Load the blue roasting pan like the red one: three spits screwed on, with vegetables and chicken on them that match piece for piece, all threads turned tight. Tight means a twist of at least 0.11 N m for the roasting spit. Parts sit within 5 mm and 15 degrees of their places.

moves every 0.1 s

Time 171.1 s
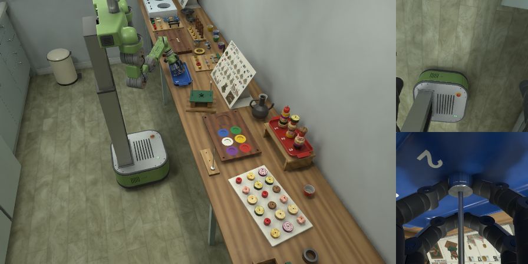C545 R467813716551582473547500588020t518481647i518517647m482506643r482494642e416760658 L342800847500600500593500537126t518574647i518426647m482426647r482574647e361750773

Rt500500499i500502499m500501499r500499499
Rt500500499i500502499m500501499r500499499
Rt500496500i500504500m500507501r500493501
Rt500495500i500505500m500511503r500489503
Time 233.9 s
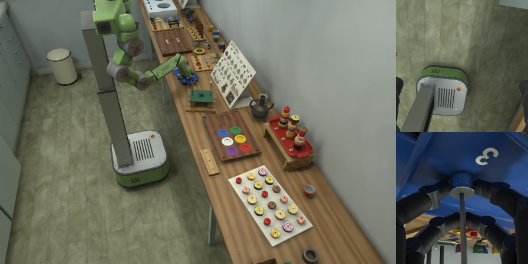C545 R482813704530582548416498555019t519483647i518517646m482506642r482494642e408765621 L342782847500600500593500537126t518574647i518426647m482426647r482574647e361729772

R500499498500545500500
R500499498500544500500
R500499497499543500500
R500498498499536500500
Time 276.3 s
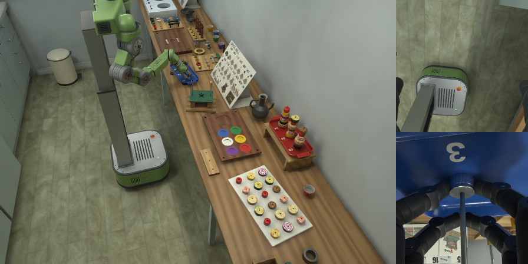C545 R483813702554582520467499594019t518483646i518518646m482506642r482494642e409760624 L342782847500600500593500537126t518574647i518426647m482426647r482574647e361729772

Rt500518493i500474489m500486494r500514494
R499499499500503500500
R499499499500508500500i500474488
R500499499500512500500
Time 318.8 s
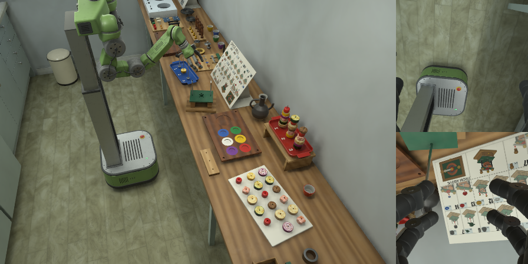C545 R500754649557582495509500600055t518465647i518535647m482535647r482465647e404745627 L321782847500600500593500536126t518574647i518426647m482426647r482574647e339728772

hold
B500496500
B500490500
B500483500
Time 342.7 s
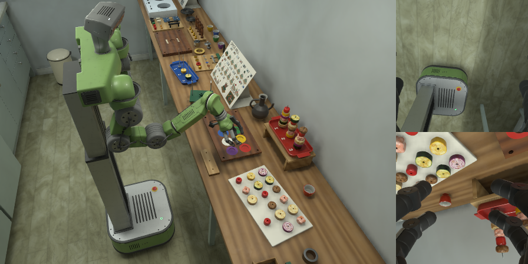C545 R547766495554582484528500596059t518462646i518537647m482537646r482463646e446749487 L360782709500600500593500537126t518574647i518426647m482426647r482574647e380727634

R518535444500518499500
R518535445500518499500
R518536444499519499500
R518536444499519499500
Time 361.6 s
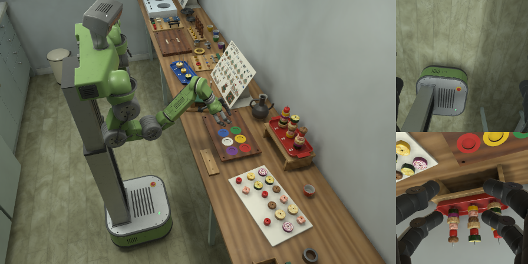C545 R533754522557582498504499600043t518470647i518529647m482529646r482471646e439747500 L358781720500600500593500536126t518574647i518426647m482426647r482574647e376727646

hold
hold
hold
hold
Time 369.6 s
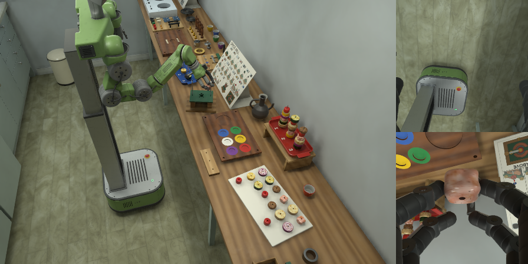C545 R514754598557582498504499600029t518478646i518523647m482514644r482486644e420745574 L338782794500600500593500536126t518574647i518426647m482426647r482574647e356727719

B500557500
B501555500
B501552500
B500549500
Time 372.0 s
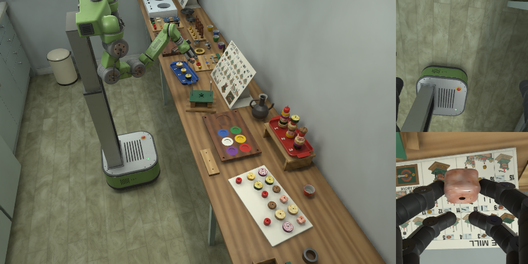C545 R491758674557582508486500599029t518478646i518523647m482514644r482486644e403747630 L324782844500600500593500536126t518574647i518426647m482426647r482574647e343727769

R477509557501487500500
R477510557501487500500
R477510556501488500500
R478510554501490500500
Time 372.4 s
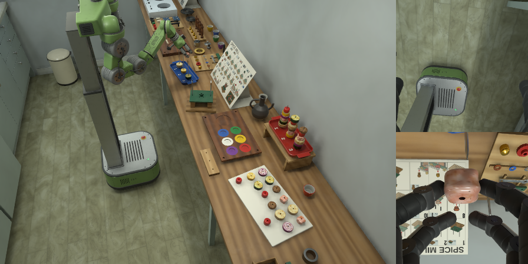C545 R481763703554582519466501594029t518478646i518523647m482514644r482486644e403747638 L324782844500600500593500536126t518574647i518426647m482426647r482574647e343727769

R479510551501492500500
R484509539501495500500t500506499i499489497
R489507526
R495503512
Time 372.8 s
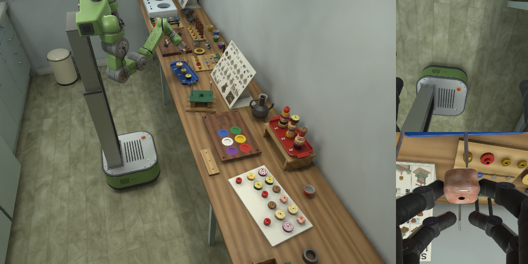C545 R474768722553582523459501591029t518477647i518522647m482514644r482486644e404746646 L324782844500600500593500536126t518574647i518426647m482426647r482574647e343727769

hold
hold
hold
hold
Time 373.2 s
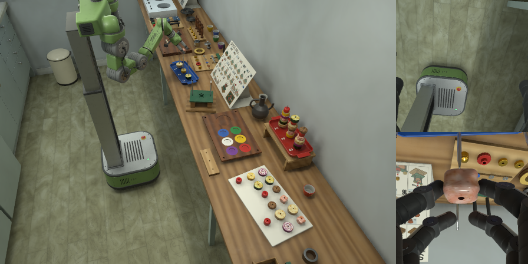C545 R474768722552582524459500591029t518477647i518522647m482514644r482486644e404746647 L324782844500600500593500536126t518574647i518426647m482426647r482574647e343727769

hold
R499505499
R500510498
R500512497
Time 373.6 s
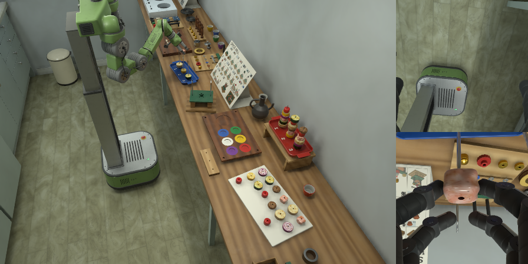C545 R474770723552582524459500591029t518477647i518522647m482514644r482486644e404747646 L324782844500600500593500536126t518574647i518426647m482426647r482574647e343727769

R500513498
R499520499
R499528499
R499537498
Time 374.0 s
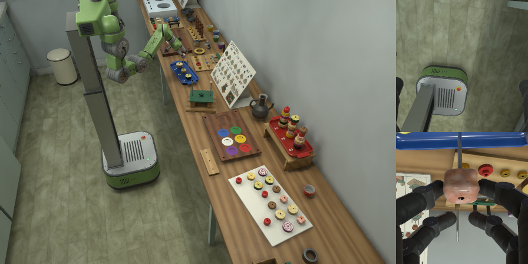C545 R474779722552582523459500591029t518477647i518522647m482514644r482486644e403751645 L324782844500600500593500536126t518574647i518426647m482426647r482574647e343727769

R499543498
R499545498
R499542499
R499531499
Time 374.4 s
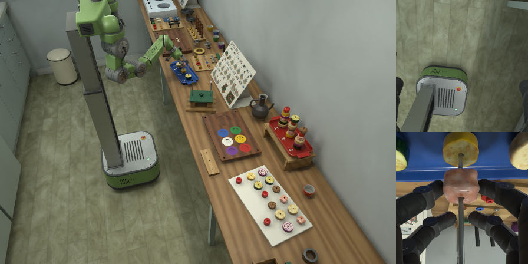C545 R474798722552582523459500591029t518477647i518522647m482514644r482486644e401758642 L324782844500600500593500536126t518574647i518426647m482426647r482574647e343727769

R499519499t500505499i499493498
R499509498t500502499i500498499
Rt500499500i500501500m500501500r500499500
Rt500499500i500501500m500502500r500498500
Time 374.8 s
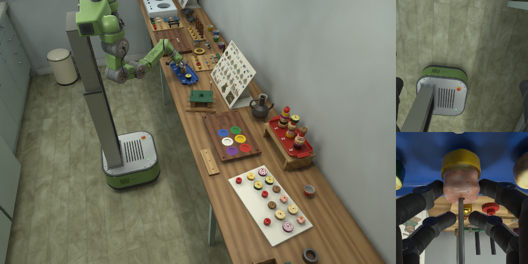C545 R474804722553582524459500591032t518476647i518524647m482515644r482485645e401759641 L324782844500600500593500536126t518574647i518426647m482426647r482574647e343727769

R500500499t500498500i500501500m500503500r500497500
Rt500498500i500502500m500503500r500497500
Rt500495500i500505500m500508501r500492501
Rm500510501r500490501
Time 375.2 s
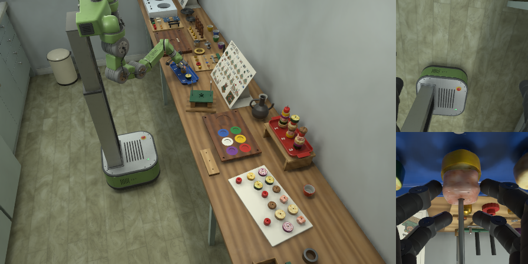C545 R474804722552582524459500591040t518472647i518527647m482521645r482479645e401759642 L324782844500600500593500536126t518574647i518426647m482426647r482574647e343727769

Rt500498499m500509501r500491501
Rm500506501r500494501
hold
Rm500502501r500498501
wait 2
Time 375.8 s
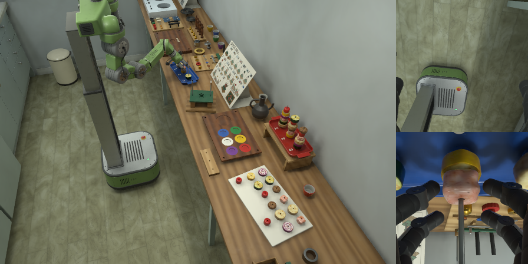C545 R474804722552582524459500591042t518471646i518529647m482528646r482472646e401759642 L324782844500600500593500536126t518574647i518426647m482426647r482574647e343727769

R489494494
R478489489t500497500i500503499m500503500r500497500
R468482481t500493500i500508499m500508500r500492500
R465476472500502500500m500507500
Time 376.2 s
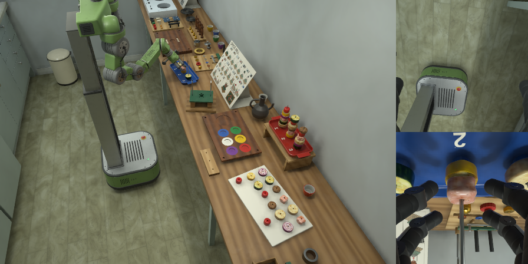C545 R466800718552582524459500591048t518468646i518532647m482532647r482468647e396760636 L324782844500600500593500536126t518574647i518426647m482426647r482574647e343727769

R482472461499507500500r500495500
R504470452499511500500
R517469448500513501500
R522468448500514501500e499498489 Le500499501
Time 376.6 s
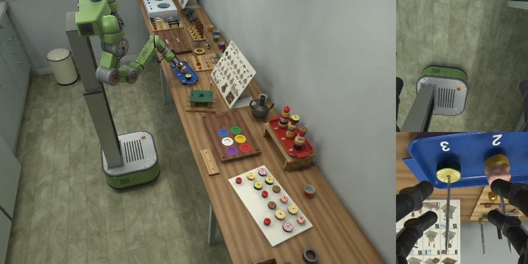C545 R464787699555582517471499596057t518464646i518537646m482536647r482464647e391757625 L324782844500600500593500536126t518574647i518426647m482426647r482574647e343727769

R527468451499514500500
R531468454499514500500
R536467457499514500500
R539468459499514500500
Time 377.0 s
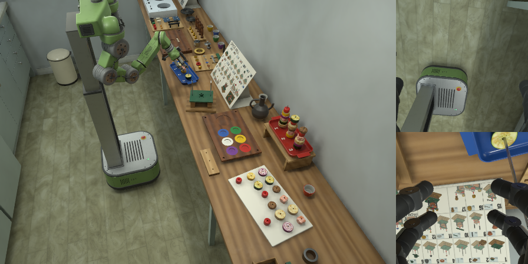C545 R477773679557582506491499600057t518464646i518537646m482536647r482464647e394754624 L324782844500600500593500536126t518574647i518426647m482426647r482574647e343726769

R542469462499515499500
R544469465500514499500
R544469469500513500500
R541472472499512500500
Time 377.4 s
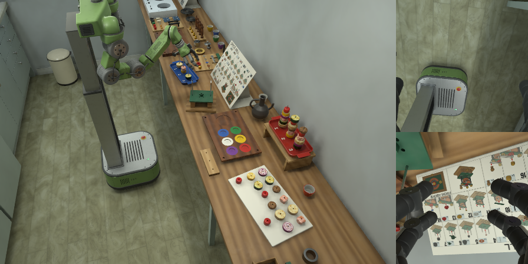C545 R495760664556582494511500599057t518464646i518537646m482536647r482464647e405747629 L324782844500600500593500536126t518574647i518426647m482426647r482574647e343726769

R531479479499509499500
R520485485500506499500
R509492492500503499500
hold
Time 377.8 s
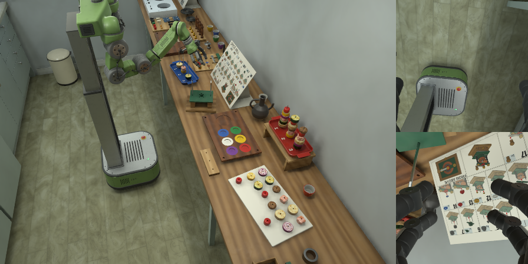C545 R505754657555582488521500598057t518464646i518537646m482536647r482464647e413742631 L324782844500600500593500536126t518574647i518426647m482426647r482574647e343726769

hold
hold
hold
B500497500
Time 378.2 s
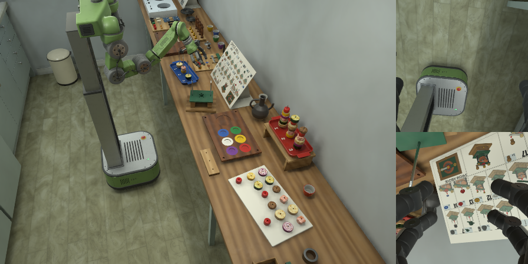C545 R505754657556582488521500598057t518464646i518537646m482536647r482464647e413742631 L324782844500600500593500536126t518574647i518426647m482426647r482574647e343726769

B501492500
R500499497 B501485500
B501479500
B501473500
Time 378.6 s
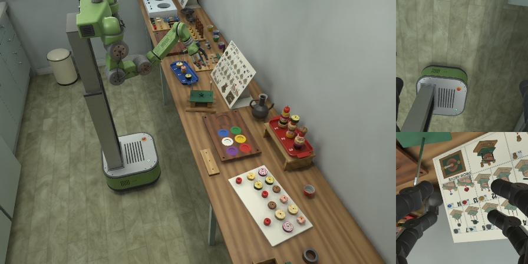C545 R507754652556582488521501598057t518464646i518537646m482536647r482464647e415742626 L326782839500600500593500536126t518574647i518426647m482426647r482574647e345726763

B502468500
B502463500
B502458500
B503453500
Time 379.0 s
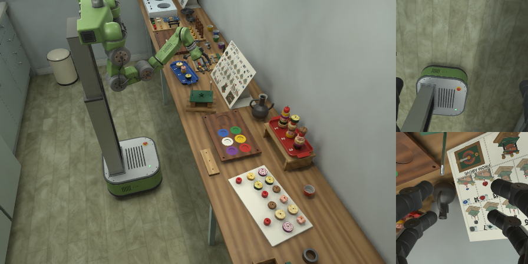C545 R511754639556582488521500598057t518464646i518537646m482536647r482464647e420742611 L330782826500600500593500536126t518574647i518426647m482426647r482574647e350726748

B503449500
B503445500
B503441500
B504437500
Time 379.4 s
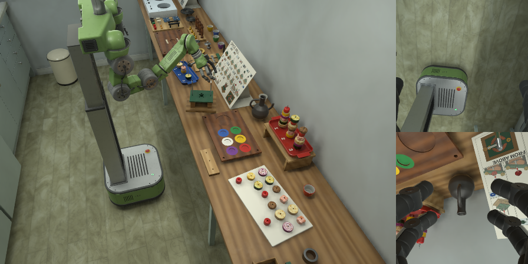C545 R519754618556582488521501598057t518464646i518537646m482536647r482464647e428742588 L338782804500600500593500536126t518574647i518426647m482426647r482574647e357726726

B504434500
B504432500
B504430500
B504428500
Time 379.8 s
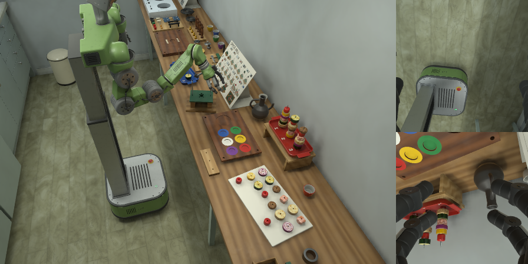C545 R529754586556582488521500598057t518464646i518537646m482536647r482464647e437742560 L348782773500600500593500536126t518574647i518426647m482426647r482574647e367726698

B504428500
B504427500
B505427500
B505427500
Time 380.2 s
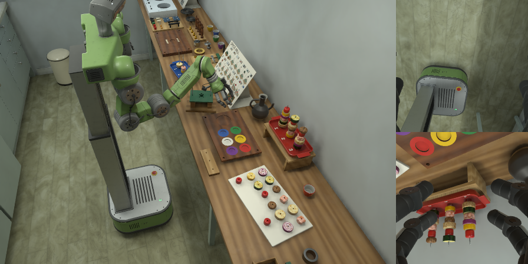C545 R540754556556582488521500598057t518464646i518537646m482536647r482464647e448742530 L359782743500600500593500536126t518574647i518426647m482426647r482574647e378726668

B504428500
B504429500
B504431500
B504433500
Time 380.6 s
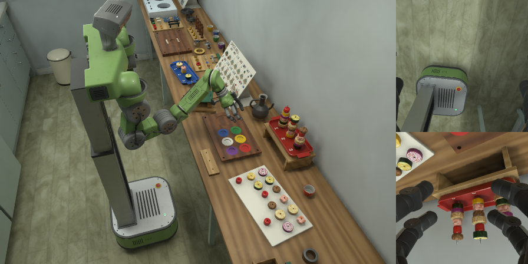C545 R550754527556582488521500598057t518464646i518537646m482536647r482464647e458742501 L369781713500600500593500536126t518574647i518426647m482426647r482574647e388726639

B503436500
B503440500
B503443500
B503447500
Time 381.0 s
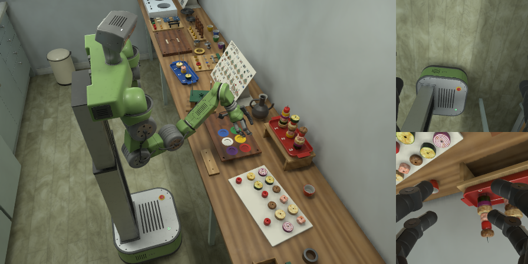C545 R559754501556582488521500598057t518464646i518537646m482536647r482464647e467742476 L378781688500600500593500536126t518574647i518426647m482426647r482574647e396726614

B503451500
B503457500
B503461500
B502466500
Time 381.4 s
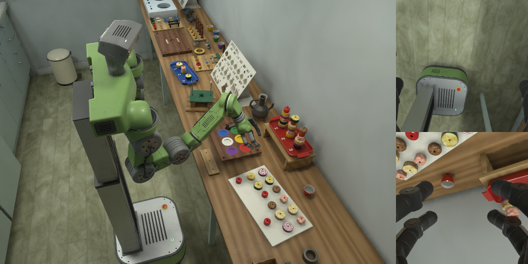C545 R565754483556582488521500598057t518464646i518537646m482536647r482464647e473742457 L384781669500600500593500536126t518574647i518426647m482426647r482574647e403726595

B501472500
B501478500
B501483500
B501489500
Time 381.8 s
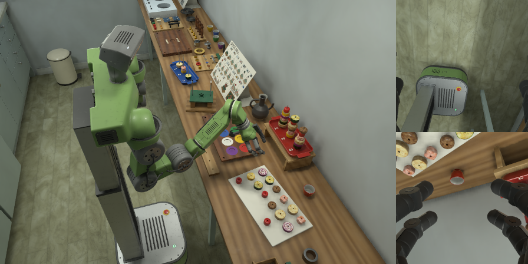C545 R568754473556582488521500598057t518464646i518537646m482536647r482464647e476742447 L387781659500600500593500536126t518574647i518426647m482426647r482574647e406726585

B500495500
hold
hold
hold
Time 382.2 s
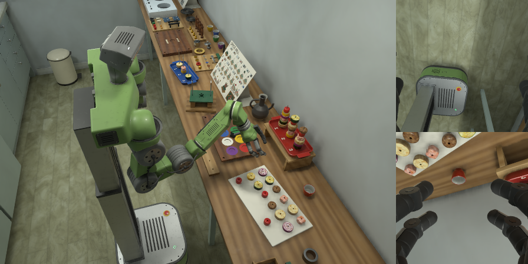C545 R569754472556582488521500598057t518464646i518537646m482536647r482464647e477742446 L388782659500600500593500536126t518574647i518426647m482426647r482574647e406726584

hold
hold
hold
hold
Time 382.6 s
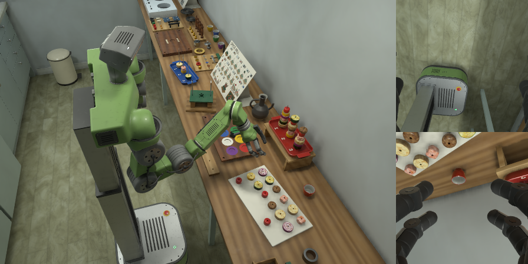C545 R569754472556582488521500598057t518464646i518537646m482536647r482464647e477742446 L388782659500600500593500536126t518574647i518426647m482426647r482574647e406726584

hold
hold
R504507488500503500500
R511516476500507500500
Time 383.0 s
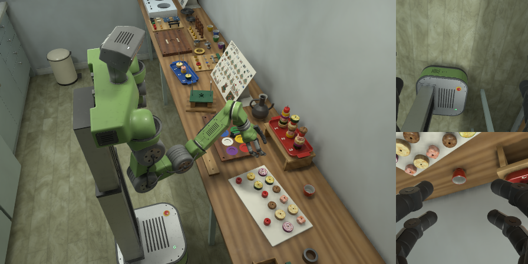C545 R569755470556582487522501597057t518464646i518537646m482536647r482464647e477743446 L388782659500600500593500536126t518574647i518426647m482426647r482574647e406726584

R517525463500510500500
R522531454500513500500
R524535449500514500500
R524536448500514499500
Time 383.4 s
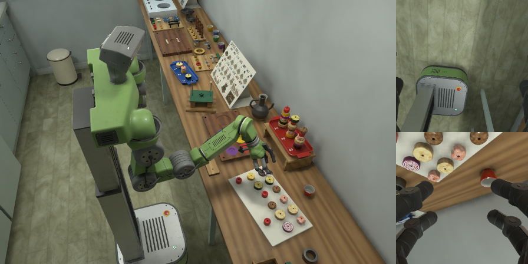C545 R578768452552582477539501592057t518464646i518537646m482536647r482464647e480747441 L388782659500600500593500536126t518574647i518426647m482426647r482574647e406726584

R524536448500515499500
R524536448500515499500
R524536449500515499500
R524536449500515499500
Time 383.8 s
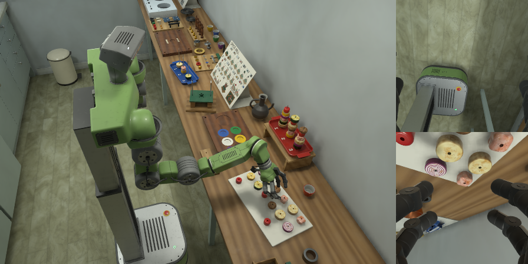C545 R589784430546582466559500581057t518464646i518537646m482536647r482464647e486751437 L388782659500600500593500536126t518574647i518426647m482426647r482574647e406726584

R524535449500514499500
R523533452499513499500
R518526462499511499500
R512517474500508499500
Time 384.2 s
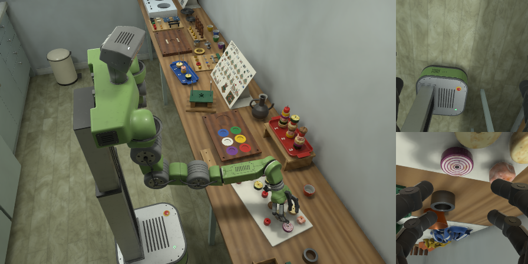C545 R598798410538582458573501568057t518464646i518537646m482536647r482464647e497751432 L388782659500600500593500536126t518574647i518426647m482426647r482574647e406726584

R505508487
hold
hold
R499499499
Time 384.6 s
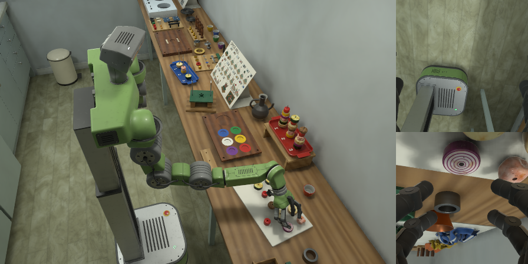C545 R599800407538582457575500566057t518464646i518537646m482536647r482464647e498751431 L388782659500600500593500536126t518574647i518426647m482426647r482574647e406726584

R500501498e501493500
R503507495e504494499
R505513493e506500498 Le500499500
R504520493
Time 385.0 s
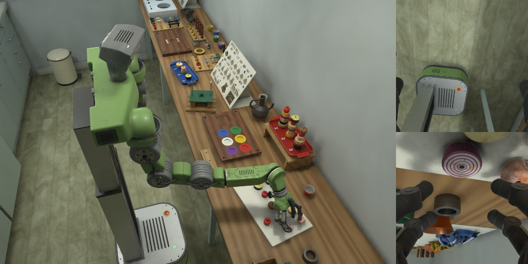C545 R600803405537582456576500566057t518464646i518537646m482536647r482464647e500750431 L388782659500600500593500536126t518574647i518426647m482426647r482574647e406726584

R503521495t500503500i500497500m500497500r500503500
R501519497t500508500i500492500m500492500r500508500
R499515499t500511500i500488500m500488500r500512500
R499508499t500501500i500497500m500497500r500503500
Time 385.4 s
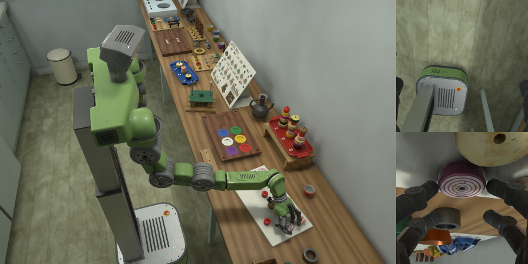C545 R601811404537582457575500566047t518469646i518532646m482531647r482468647e501752430 L388782659500600500593500536126t518574647i518426647m482426647r482574647e406726584

R499503499t500504499i500494499m500494499r500506499
hold
Rt500506499i500492499m500494499r500506499
Rt500506499m500496499r500504499
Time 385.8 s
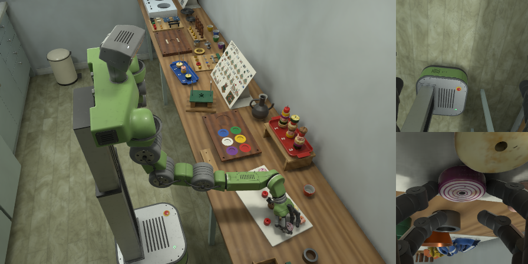C545 R601812404538582457575500566044t518471646i518530646m482524646r482476646e501752430 L388782659500600500593500536126t518574647i518426647m482426647r482574647e406726584

Ri500492499
R499498499
R499486499
R498473503500499500500
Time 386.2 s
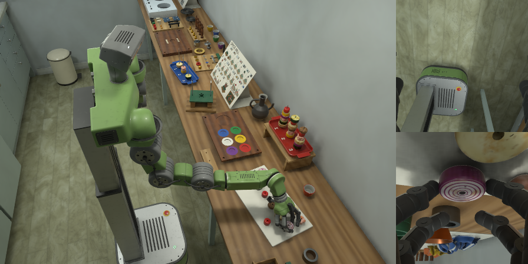C545 R601808404538582457575500566043t518471646i518530647m482522645r482478645e501752430 L388782659500600500593500536126t518574647i518426647m482426647r482574647e406726584

R490465519500493500500
R481462536500487500500
R474463547500484500500
R472466552500482501500
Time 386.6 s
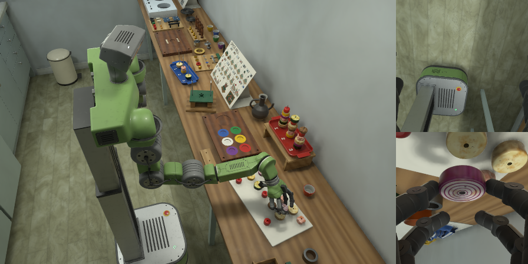C545 R593792421546582465561500579043t518471646i518530647m482522645r482478645e490751434 L388782659500600500593500536126t518574647i518426647m482426647r482574647e406726584

R472468554500481501500
R472469554500481501500
R472470555500481501500
R472469555501481500500
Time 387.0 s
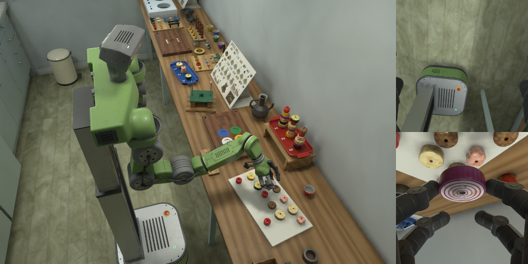C545 R582779446554582478536501593043t518471646i518530647m482522645r482478645e479750438 L388782659500600500593500536126t518574647i518426647m482426647r482574647e406726584

R472469555501481500500
R471469555500481501500
R471468555500481501500
R472469555501481501500
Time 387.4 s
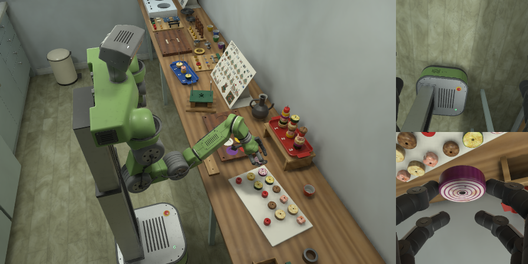C545 R570765470558582494509501600043t518471646i518530647m482522645r482478645e472747441 L388782659500600500593500536126t518574647i518426647m482426647r482574647e406726584

R472470553501481501500
R474471550501482501500
R479478538501486500500
R485485526500490500500
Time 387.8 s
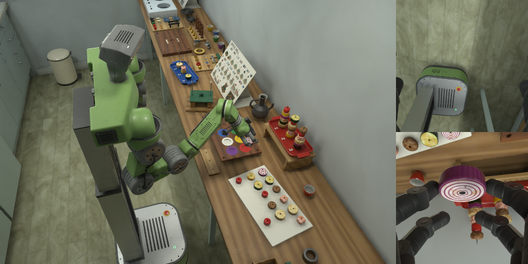C545 R561755490557582507486501599043t518471646i518530647m482522645r482478645e471743446 L388782659500600500593500536126t518574647i518426647m482426647r482574647e406726584

R493492512
R498497503
hold
hold
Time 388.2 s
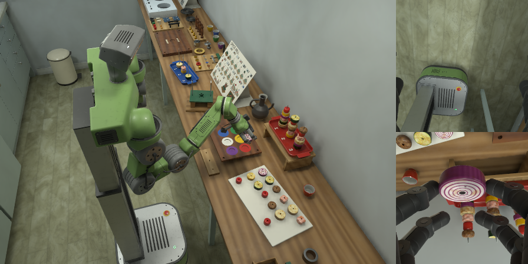C545 R560754492557582509484501599043t518471646i518530647m482522645r482478645e471742447 L388782659500600500593500536126t518574647i518426647m482426647r482574647e406726584

hold
B500502500
B500506500
B499511500
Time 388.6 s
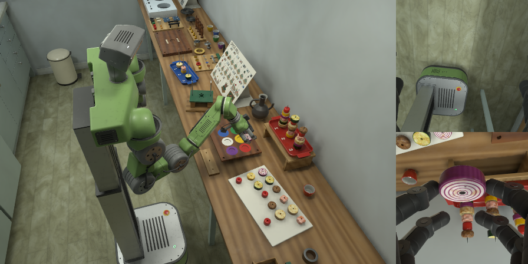C545 R559754493557582509484500599043t518471646i518530647m482521645r482478645e471742448 L387781660500600500593500536126t518574647i518426647m482426647r482574647e406726585

B499516500
B498520500
B498524500
B498528500
